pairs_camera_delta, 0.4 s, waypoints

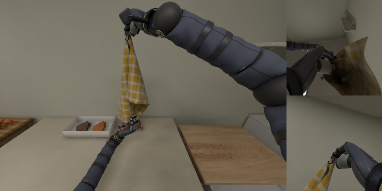R -65 -262 412, -45 13 88, -26 -97 2, 0, tips 13 52 120, 20 56 125, 4 58 126, -13 51 122, -27 53 110. L -67 122 591, 12 -99 2, -96 -12 25, 0, tips 17 -45 122, 24 -56 125, 4 -57 124, -13 -52 122, -28 -54 109. Base. Head 0 25. Camera 1509, 0 -91 -42

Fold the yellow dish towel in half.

R: position x=+0 y=+0 z=+0 rotation rx=+0.0 ry=+0.0 rz=+0.0 thumb thumb_x=+7 thumb_y=+24 thumb_z=-15 index index_x=-1 index_y=-20 index_z=-10 middle middle_x=+1 middle_y=-12 middle_z=-6 ring ring_x=+0 ring_y=+0 ring_z=+0 little little_x=+0 little_y=+0 little_z=+0 | L: position x=+0 y=+0 z=+0 thumb thumb_x=+3 thumb_y=-30 thumb_z=-18 index index_x=-5 index_y=+20 index_z=-9 middle middle_x=+0 middle_y=+9 middle_z=-4 ring ring_x=+0 ring_y=+0 ring_z=+0 little little_x=+0 little_y=+0 little_z=+0 | base forward=+0 left=+0 turn_left=+0.0 | head pan=+0.0 tilt=+0.1
